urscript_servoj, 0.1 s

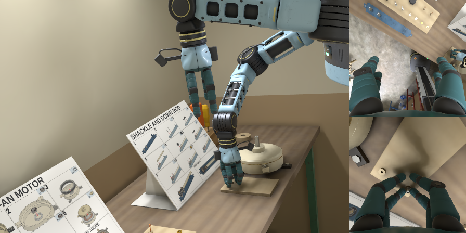R joints 65 31 -103 83 69 -63 -40, 454 -134 32, 0 0 -100, -17 98 0, 6, tips 19 -11 131, 19 11 131, -19 12 131, -19 -12 131. L joints 112 44 -97 75 -77 102 -59, 543 279 435, 0 0 -100, 0 -100 0, 112, tips 19 66 131, 19 -66 131, -19 -66 131, -19 66 131. Torso joints 825. Base. Camera 598 1224 677, 1 -96 -27, -99 3 -16
servoj([1.1260, 0.5339, -1.7914, 1.4429, 1.2085, -1.0920, -0.7035]) # right
rq_move(241) # right
set_thumb([0.019, -0.011, 0.131]) # right
set_index([0.019, 0.011, 0.131]) # right
set_middle([-0.019, 0.012, 0.131]) # right
set_ring([-0.019, -0.012, 0.131]) # right
servoj([1.9499, 0.7761, -1.6981, 1.3113, -1.3451, 1.7739, -1.0291]) # left
rq_move(0) # left
set_thumb([0.019, 0.066, 0.131]) # left
set_index([0.019, -0.066, 0.131]) # left
set_middle([-0.019, -0.066, 0.131]) # left
set_ring([-0.019, 0.066, 0.131]) # left
set_torso([0.825])
set_base([0.000, 0.000, 0.0000])

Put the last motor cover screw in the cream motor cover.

servoj([1.1271, 0.5342, -1.7909, 1.4446, 1.2090, -1.0935, -0.7028]) # right
rq_move(242) # right
set_index([0.019, 0.012, 0.131]) # right
set_middle([-0.019, 0.011, 0.131]) # right
set_ring([-0.019, -0.011, 0.131]) # right
set_base([0.000, 0.000, 0.0002])
